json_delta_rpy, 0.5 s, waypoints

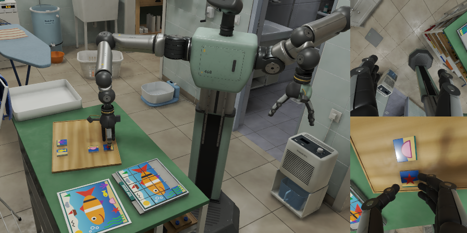R 379 -471 53, 9 5 -99, -90 -42 -11, 40, tips 0 -29 145, 23 28 147, 0 28 147, -23 28 147. L 453 303 382, 0 0 -100, 0 -100 0, 126, tips 0 76 145, 23 -74 147, 0 -74 147, -23 -74 147. Base. Camera 1637 46 1003, -85 -14 -51, -20 98 7

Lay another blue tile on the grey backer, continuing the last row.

{"right": {"position": {"x": -4.4, "y": -9.6, "z": -5.9}, "rotation": {"roll": -0.4, "pitch": -0.4, "yaw": 1.9}, "grip": 0.32, "thumb": {"thumb_x": 0.0, "thumb_y": -0.5, "thumb_z": 0.0}, "index": {"index_x": 0.0, "index_y": 0.1, "index_z": -0.1}, "middle": {"middle_x": 0.0, "middle_y": 0.1, "middle_z": -0.1}, "ring": {"ring_x": 0.0, "ring_y": 0.4, "ring_z": -0.1}}, "left": {"position": {"x": 0.8, "y": 0.4, "z": -0.4}}}
